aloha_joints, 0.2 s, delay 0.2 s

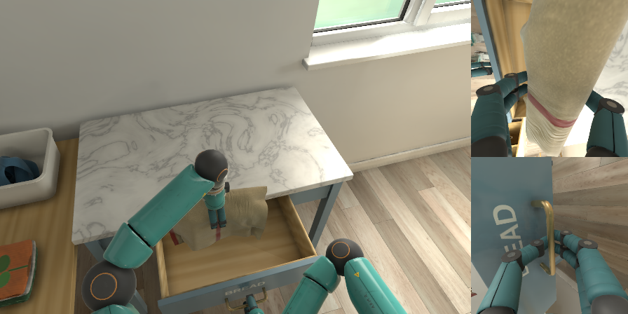R joints 112 26 -99 129 29 -108 -53, 431 21 738, 77 3 -64, -64 -3 -77, 0, tips 0 -5 144, 12 5 145, -12 5 145. L joints 139 49 -82 72 -78 95 57, 616 86 994, 16 1 -99, 99 6 16, 64, tips 0 43 146, 12 -37 146, -12 -40 147. Torso joints 330. Base. Camera 135 124 1748, 65 -14 -75, -21 -98 0
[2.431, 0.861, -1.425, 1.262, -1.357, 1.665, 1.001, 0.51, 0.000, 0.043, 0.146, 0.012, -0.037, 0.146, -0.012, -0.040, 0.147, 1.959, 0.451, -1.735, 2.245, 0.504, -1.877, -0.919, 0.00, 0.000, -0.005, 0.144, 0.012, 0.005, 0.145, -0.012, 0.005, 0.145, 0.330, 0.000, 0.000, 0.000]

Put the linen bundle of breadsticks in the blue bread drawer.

[2.433, 0.862, -1.425, 1.265, -1.356, 1.666, 1.003, 0.39, 0.000, 0.032, 0.145, 0.012, -0.028, 0.145, -0.012, -0.029, 0.145, 1.959, 0.451, -1.734, 2.247, 0.506, -1.878, -0.919, 0.00, 0.000, 0.016, 0.131, 0.012, -0.010, 0.137, -0.012, -0.009, 0.137, 0.330, 0.000, 0.000, 0.000]
